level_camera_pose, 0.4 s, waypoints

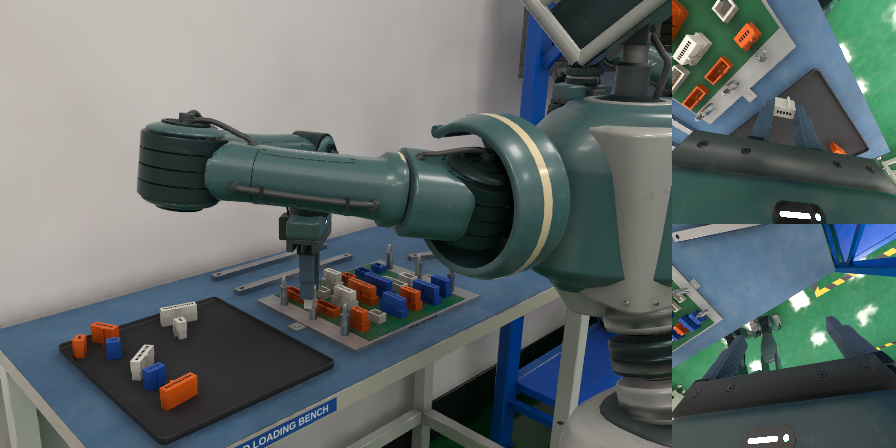R 476 212 1256, 1 100 0, 90 0 43, 110. L -37 377 918, -1 100 0, -17 -1 -99, 27. Base. Camera 483, 0 29 96, 100 -1 0
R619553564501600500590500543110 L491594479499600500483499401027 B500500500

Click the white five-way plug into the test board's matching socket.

R619553564500600500590500543110 L513594511500600500526500403000
